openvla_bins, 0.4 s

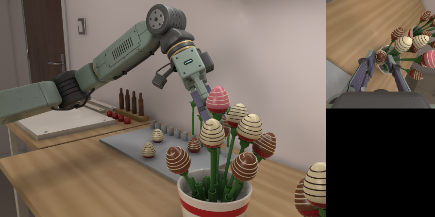R 106 21 640, 40 88 -27, -17 -21 -96, 31. Base. Camera 358, -1 -97 -24

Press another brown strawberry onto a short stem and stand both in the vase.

128 132 127 128 128 128 57 128 128 128
